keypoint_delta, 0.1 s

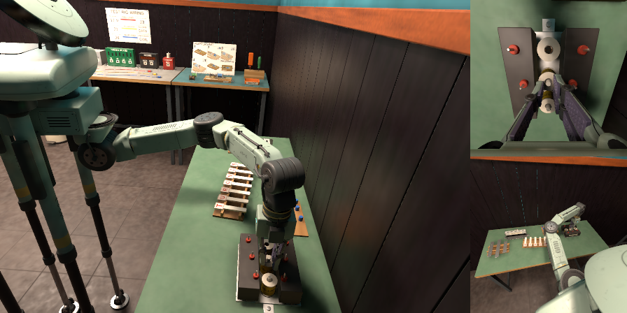R 116 544 469, 1 100 0, 100 -1 -4, 17. Base. Camera 607, 3 49 87, 100 -6 0

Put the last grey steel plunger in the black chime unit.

R500491500
